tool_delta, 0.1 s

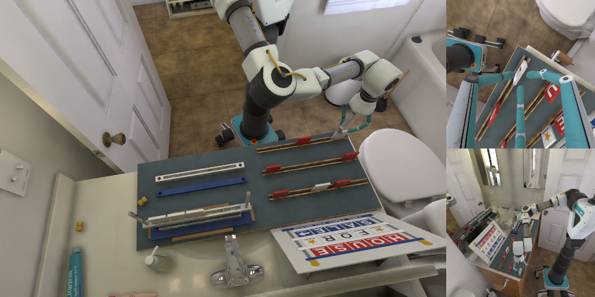R 460 843 533, 1 100 1, 16 1 -99, 28, tips 0 -20 199, 18 10 199, -18 10 200. Base. Camera 945, -4 88 47, 100 5 0

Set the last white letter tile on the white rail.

R500501509500500500499t500500500i500500500m500500500 B500500500
